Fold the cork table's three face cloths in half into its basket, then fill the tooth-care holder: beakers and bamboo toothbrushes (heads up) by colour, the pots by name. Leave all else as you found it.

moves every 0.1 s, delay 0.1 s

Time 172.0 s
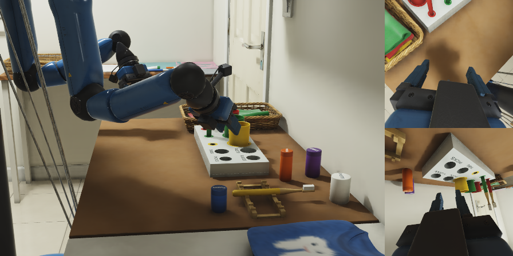C517 R525589533544566560419500559033e437573542 L463594625540582459429499429094e365574638

R508504477490511508500
R508504478490510508500
R508503479490510508500
R507504479491511509500
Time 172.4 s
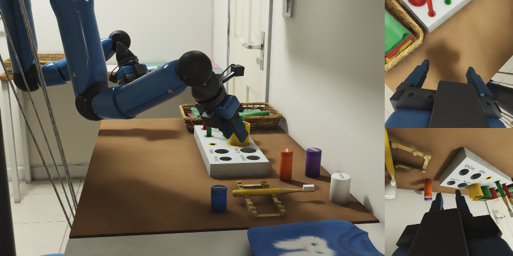C517 R528591524543578544428500570033e440572540 L463594625540582459429499429094e365574638

R506504479492511509500
R506504480492511510500
R506504481492511510500
R506505481492511511500
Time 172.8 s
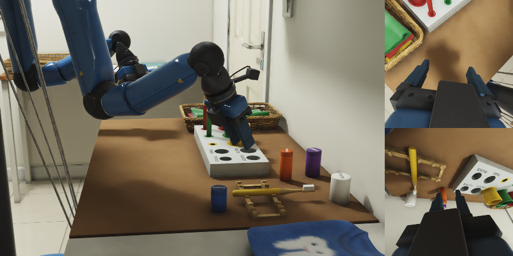C517 R531592515537589527441500581033e445571538 L463594625540582459429499429094e365574638

R506505480493511511500
R506506481494511511500
R505507482494511511500
R505507482494510511500
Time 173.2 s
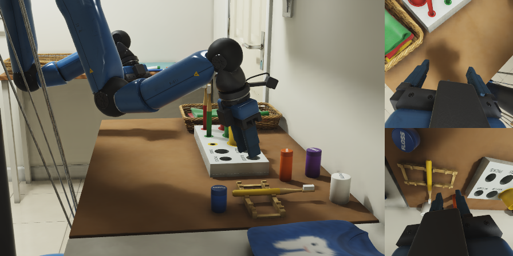C517 R534595507525596513456500590033e453568535 L463594625540582459429499429094e365574638

R505508483495510511500
R504509484495511512500
R504510485495511512500
R504511487496510512500
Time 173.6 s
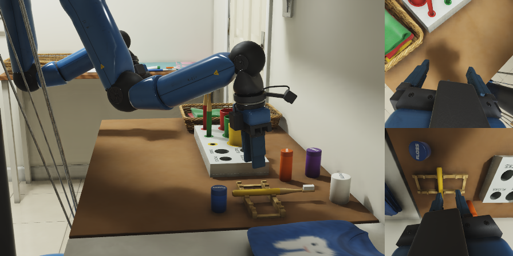C517 R536600498506600501473500596033e464563532 L463594625540582459429499429094e365574638

R503513489497509513500
R502515491497508514500
R501518492497508514500
R500521495498506512500
